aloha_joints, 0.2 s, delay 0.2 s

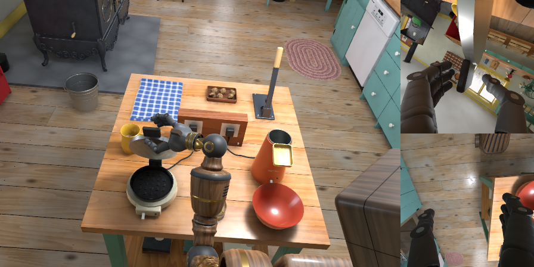R joints -7 144 118 -42 61 109, 436 -370 319, 0 0 -100, 0 100 0, 126, tips 0 -75 145, 23 74 147, 0 74 147, -23 74 147. L joints 30 6 109 -53 -87 -28, 627 464 296, 44 85 -28, -86 31 -41, 58, tips 0 39 145, 23 -37 147, 0 -37 146, -23 -36 146. Torso joints 781. Camera -121 341 1054, 71 -3 -71, 4 -100 8
[0.531, 0.105, 1.906, -0.924, -1.524, -0.493, 0.46, 0.000, 0.039, 0.145, 0.023, -0.037, 0.147, 0.000, -0.037, 0.146, -0.023, -0.036, 0.146, -0.116, 2.507, 2.064, -0.737, 1.069, 1.896, 1.00, 0.000, -0.075, 0.145, 0.023, 0.074, 0.147, 0.000, 0.074, 0.147, -0.023, 0.074, 0.147, 0.781]

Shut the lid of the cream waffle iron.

[0.466, 0.091, 1.969, -0.984, -1.541, -0.374, 0.24, 0.000, 0.024, 0.145, 0.023, -0.022, 0.147, 0.000, -0.022, 0.146, -0.023, -0.021, 0.147, -0.115, 2.505, 2.065, -0.738, 1.070, 1.897, 1.00, 0.000, -0.075, 0.145, 0.023, 0.074, 0.147, 0.000, 0.074, 0.147, -0.023, 0.074, 0.147, 0.781]
